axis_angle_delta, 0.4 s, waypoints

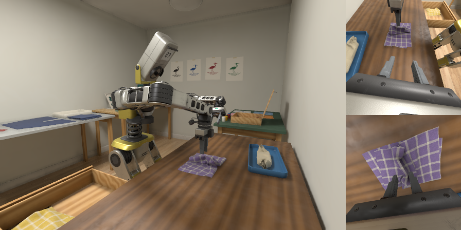R 419 -48 879, 0 0 -100, 12 99 0, 30. L 391 257 963, -1 -79 -62, -98 14 -16, 46. Base. Camera 666 -860 1203, -46 87 -17, 89 46 0

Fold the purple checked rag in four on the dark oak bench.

right position: -0.4 -5.6 3.8; rotation: 0.46 0.21 -0.86 24.4
left position: 0.3 -3.1 -0.9; rotation: 0.53 -0.53 -0.66 25.0
base: 0.0 0.0 0.0
